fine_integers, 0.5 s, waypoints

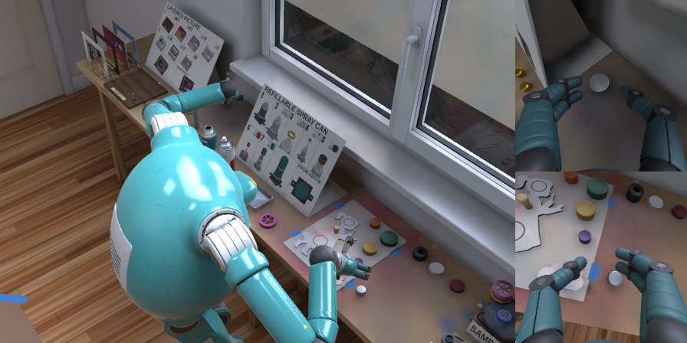R 429 -205 72, 63 21 -74, 50 -85 18, 41, tips 0 -30 146, 12 28 147, -12 29 147. L 390 770 69, 23 70 -67, 89 -43 -14, 54, tips 0 36 146, 12 -35 147, -12 -35 147. Base. Camera -293 -1191 1562, 28 68 -68, 92 -39 -1
42853,-20507,7232,-27864,-8665,-11153,4087,0,-2959,14570,1152,2806,14654,-1151,2871,14716,39035,77037,6861,-21285,-12497,-8228,5391,0,3605,14553,1152,-3503,14665,-1152,-3490,14673,0,0,0

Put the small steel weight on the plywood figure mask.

39352,-25612,6988,-26537,-9714,-12436,4096,0,-2865,14554,1152,2833,14722,-1151,2891,14712,39034,77047,6860,-21278,-12502,-8221,5411,0,3594,14559,1152,-3460,14669,-1152,-3523,14677,-5,-14,1
